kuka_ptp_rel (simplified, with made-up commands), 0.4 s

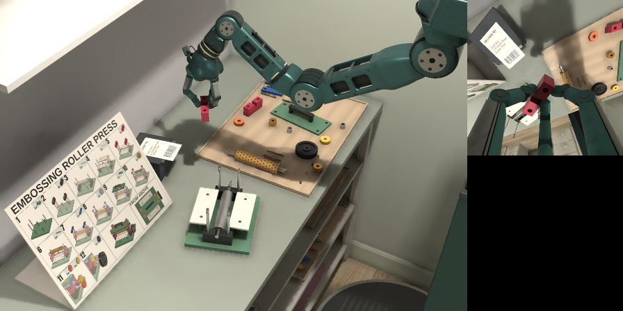R joints -4 49 78 18 -94 157, 638 76 234, -4 -1 -100, -83 -56 4, 22, tips 0 -24 153, 16 9 151, -13 8 150. Torso joints 697. Base. Camera -133 1345 1303, 36 -67 -65, -88 -48 1

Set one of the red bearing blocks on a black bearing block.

PTP_REL {A1 -8.88, A2 -0.65, A3 3.34, A4 8.06, A5 -6.97, A6 -9.25}
GRIP(7.0)
SET_index({index_x 0.0, index_y -1.0, index_z -0.9})
SET_middle({middle_x -1.0, middle_y 0.0, middle_z 0.1})
